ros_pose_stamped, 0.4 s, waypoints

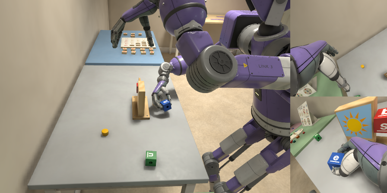R 381 -181 59, -41 72 -56, 91 38 -18, 36, tips 16 22 124, 23 74 125, 6 73 125, -10 43 56. L 555 23 451, 0 0 -100, -100 0 0, 96, tips 15 12 123, 21 -106 124, 4 -106 125, -13 -107 122. Base. Camera 568 675 655, -8 -84 -53, -100 7 4
right_pose: {position: {x: 0.3811, y: -0.1807, z: 0.0589}, orientation: {x: -0.526, y: -0.710, z: -0.188, w: 0.428}}
right_gripper: {position: 0.0363}
right_thumb: {thumb_x: 0.0157, thumb_y: 0.0222, thumb_z: 0.1240}
right_index: {index_x: 0.0234, index_y: 0.0736, index_z: 0.1252}
right_middle: {middle_x: 0.0060, middle_y: 0.0733, middle_z: 0.1250}
right_ring: {ring_x: -0.0100, ring_y: 0.0435, ring_z: 0.0558}
left_pose: {position: {x: 0.5552, y: 0.0230, z: 0.4506}, orientation: {x: 0.707, y: -0.707, z: 0.000, w: 0.000}}
left_gripper: {position: 0.0960}
left_thumb: {thumb_x: 0.0150, thumb_y: 0.0120, thumb_z: 0.1231}
left_index: {index_x: 0.0211, index_y: -0.1057, index_z: 0.1242}
left_middle: {middle_x: 0.0040, middle_y: -0.1062, middle_z: 0.1253}
left_ring: {ring_x: -0.0125, ring_y: -0.1069, ring_z: 0.1215}
base: {forward: 0.0000, left: 0.0000, turn_left: 0.000}

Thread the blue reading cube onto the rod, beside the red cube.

right_pose: {position: {x: 0.3982, y: -0.2848, z: 0.0600}, orientation: {x: -0.570, y: -0.686, z: -0.193, w: 0.408}}
right_gripper: {position: 0.0213}
right_thumb: {thumb_x: 0.0167, thumb_y: 0.0420, thumb_z: 0.1192}
right_index: {index_x: 0.0223, index_y: 0.0635, index_z: 0.1232}
right_middle: {middle_x: 0.0058, middle_y: 0.0632, middle_z: 0.1220}
right_ring: {ring_x: -0.0100, ring_y: 0.0436, ring_z: 0.0558}
left_pose: {position: {x: 0.5554, y: 0.0233, z: 0.4507}, orientation: {x: 0.707, y: -0.707, z: 0.000, w: 0.000}}
